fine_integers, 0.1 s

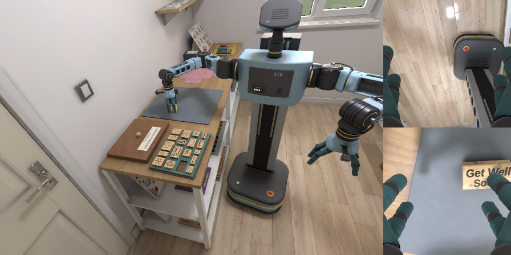R 161 -573 77, 1 0 -100, -89 -46 -1, 86, tips 19 -51 131, 19 51 131, -19 51 131, -19 -51 131. L 431 286 181, 0 0 -100, 0 -100 0, 112, tips 19 66 131, 19 -66 131, -19 -66 131, -19 66 131. Base. Camera 1023 110 777, -65 -42 -64, -45 88 -12
16062,-57258,7708,-26791,16262,-116,8563,1876,-5084,13098,1857,5098,13121,-1857,5096,13118,-1857,-5053,13130,43086,28596,18078,31409,8,-38,11170,1857,6610,13104,1857,-6607,13105,-1857,-6607,13105,-1857,6613,13102,0,0,0

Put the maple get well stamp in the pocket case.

11962,-59853,7461,-27188,15703,71,8582,1874,-5068,13090,1857,5176,13110,-1857,5174,13106,-1857,-5077,13118,43082,28595,18084,31401,8,-35,11170,1857,6610,13104,1857,-6607,13105,-1857,-6607,13105,-1857,6613,13102,-10,-14,3
